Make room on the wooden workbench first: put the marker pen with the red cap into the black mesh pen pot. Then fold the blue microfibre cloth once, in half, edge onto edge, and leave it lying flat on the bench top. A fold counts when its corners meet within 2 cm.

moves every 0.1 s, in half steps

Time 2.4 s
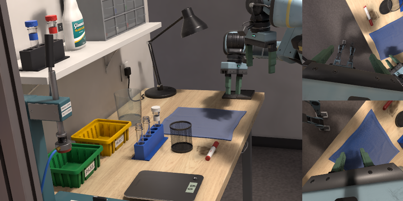C518 R574646683488596476418476447045e604616768 L585599609499600500459500591110e638557555

R470530442501530494500e423604416
R464526425504534493500e416566404
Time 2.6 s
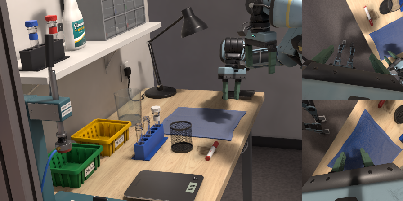C518 R570649676487597478412479457045e595628758 L585599608499600500459500591110e638558555

R460524414507534492500e418528400
R459524409508534490500e425504404
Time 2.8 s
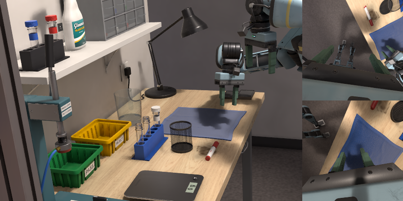C518 R566651666488598482407483469045e586632747 L585599608500600500459500591110e638558555

R456524410507534492500e435486410
R458524411505534491500e444478415
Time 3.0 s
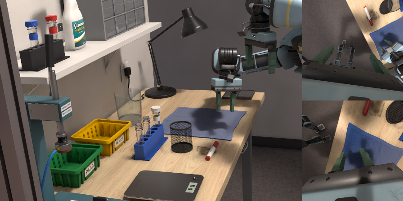C518 R561654656489599487403487480045e578631737 L585599608500600500459500591110e638558555

R457522408505536491500e450468413
R457524408505536491500e458468411
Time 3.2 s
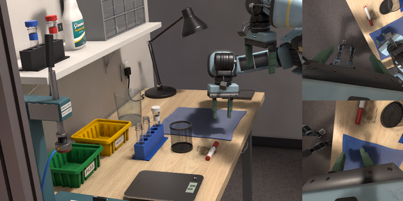C518 R556656645491599491401490494045e573627727 L585599608500600500459500591110e638558555

R457524408505534491500e466470408
R457524408505534491500e476482402
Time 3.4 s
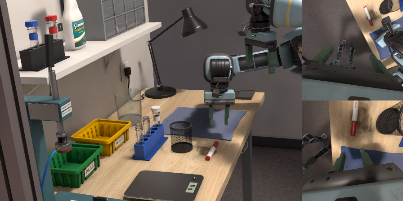C518 R552659635493600495400493506045e569624716 L585599608500600500459500591110e638558555

R457524408505534491500e483494397
R459524409503534490500
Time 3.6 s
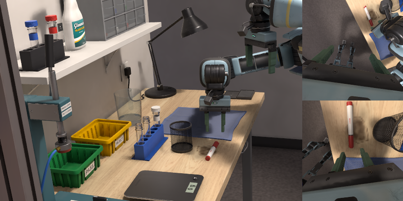C518 R547661625496600498402496519045e567623704 L585599608500600500459500591110e638557555

R460526414503534490500
R467518427501528494500
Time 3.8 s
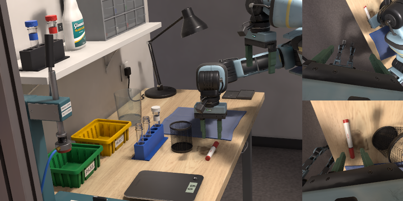C518 R543663616499600500405499531045e566623692 L585599608500600500459500591110e638558555

R478516449500520496500
R488508475499510497500
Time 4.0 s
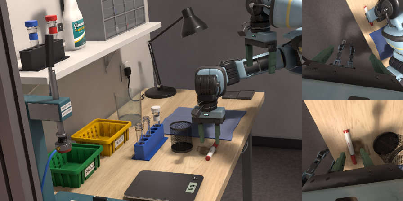C518 R541664611500600501407500537045e567622684 L585599608500600500459500591110e638558555

hold
hold
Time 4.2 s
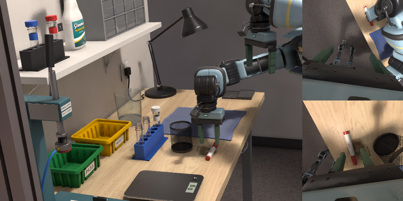C518 R541664611500600500407500537045e567622683 L585599608500600500459500591110e638558555

R495506484
R491510466
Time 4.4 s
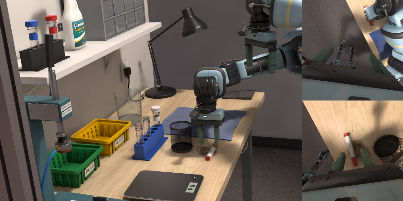C518 R540665608500600500407500537045e568622682 L585599608500600500459500591110e638558555

R490518456
R489528458
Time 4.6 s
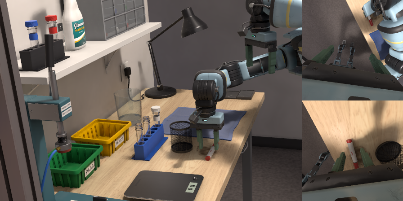C518 R539667603500600500407500537045e569622676 L585599608500600500459500591110e638558555

R495534472
R499534490
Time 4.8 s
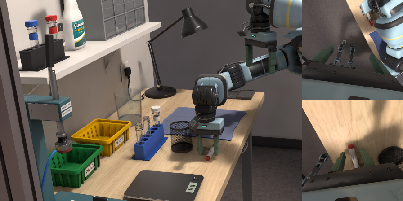C518 R539671601500600500407500537045e570623672 L585599608500600500459500591110e638558555

R498524499
R498512499
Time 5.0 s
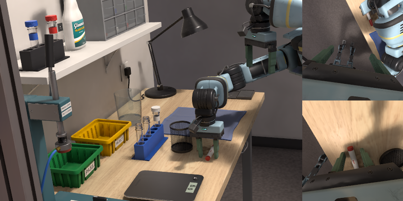C518 R538673601500600500407500537045e571624672 L585599608500600500459500591110e638558555

hold
R502502501
